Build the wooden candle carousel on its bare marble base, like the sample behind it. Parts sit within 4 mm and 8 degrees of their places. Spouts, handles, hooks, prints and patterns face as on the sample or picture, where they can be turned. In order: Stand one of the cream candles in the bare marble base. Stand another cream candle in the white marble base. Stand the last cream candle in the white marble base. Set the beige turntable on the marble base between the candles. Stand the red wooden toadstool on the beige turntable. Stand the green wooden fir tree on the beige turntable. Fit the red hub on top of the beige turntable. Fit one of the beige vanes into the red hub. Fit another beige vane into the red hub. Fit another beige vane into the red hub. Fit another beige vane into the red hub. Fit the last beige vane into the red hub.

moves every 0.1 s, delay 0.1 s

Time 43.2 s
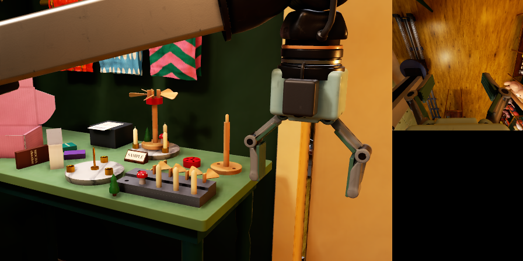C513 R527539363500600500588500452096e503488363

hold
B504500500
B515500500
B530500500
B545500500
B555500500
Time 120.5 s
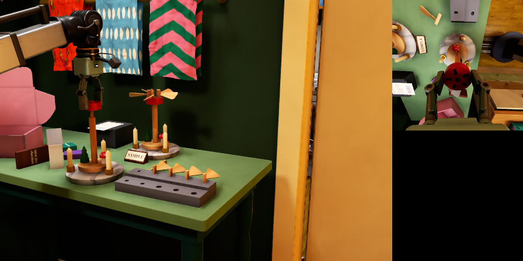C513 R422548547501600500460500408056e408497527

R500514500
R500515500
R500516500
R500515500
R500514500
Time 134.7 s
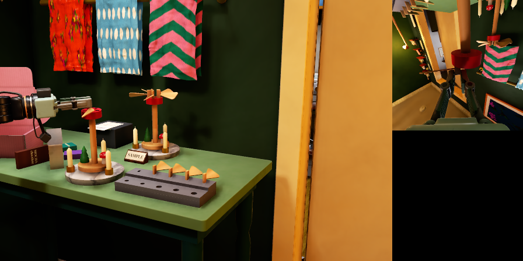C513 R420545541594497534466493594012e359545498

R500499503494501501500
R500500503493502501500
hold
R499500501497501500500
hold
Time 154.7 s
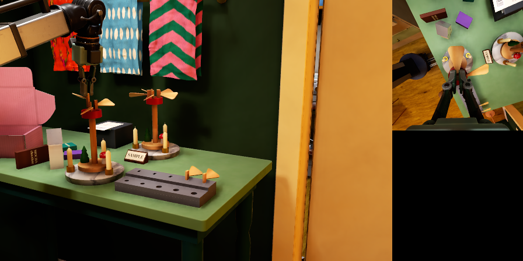C513 R419538551488598515575499566005e411490524

hold
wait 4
R500501500
R499503500
R499504500
R499506501500500499500
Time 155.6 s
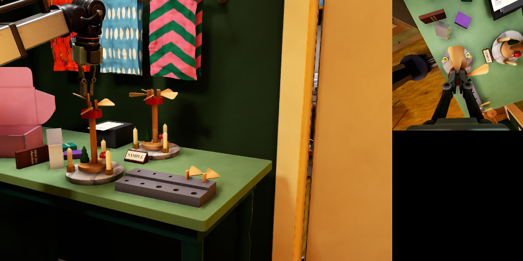C513 R419538552489598515576499565005e411490524

R500506501499500499500
R500507501498500498500
R500507501
R499508501498500498500
R499508501498500498500
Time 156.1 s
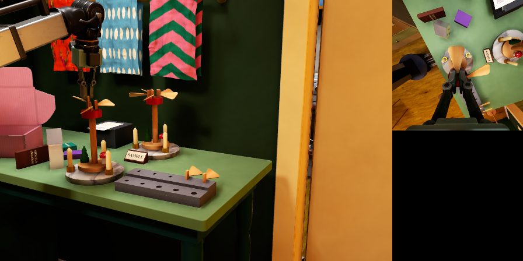C513 R418540552490599514576499565005e410492525

R499509501498500498500
R500510501497500498500
R500511501
R500511500498500499500
R500511500
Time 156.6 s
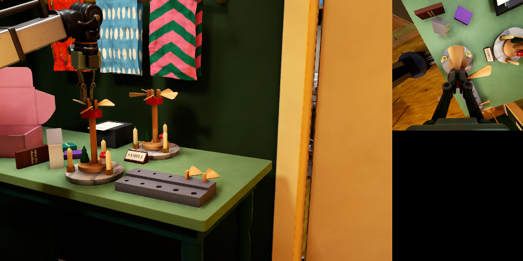C513 R418542552492599511576499565005e409493526

R500511500
R500510500
hold
R501508500
R501506500
R500503501
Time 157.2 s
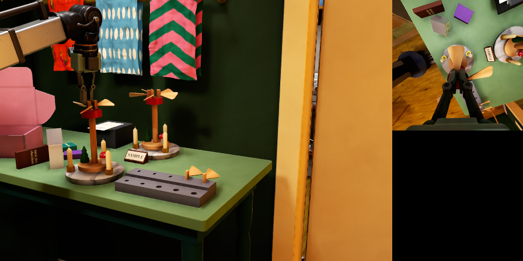C513 R418544552493599510576499565005e409494527

R500501501
R500500500502500501500
R501499499504500504500
R502499498505500505500
R502500499504500504500
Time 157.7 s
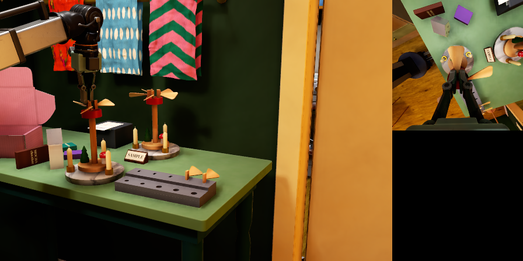C513 R418543552491599512576499565005e409494526

R501500499
hold
hold
R500500500501500500510
R500500500500500500506
hold
